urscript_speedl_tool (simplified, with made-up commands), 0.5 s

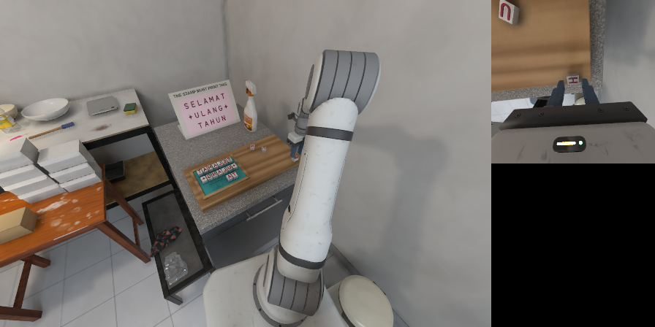R 234 557 605, 0 100 0, 87 0 49, 34. Base. Head -17 46. Camera 637, 0 72 70, 100 0 0

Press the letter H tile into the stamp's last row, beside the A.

speedl(in_tool([0.001, -0.001, 0.035, 0.00, 0.00, 0.00]), a=5)
rq_move(178)
set_base([0.000, 0.000, 0.000])
set_head([0.00, 0.00])
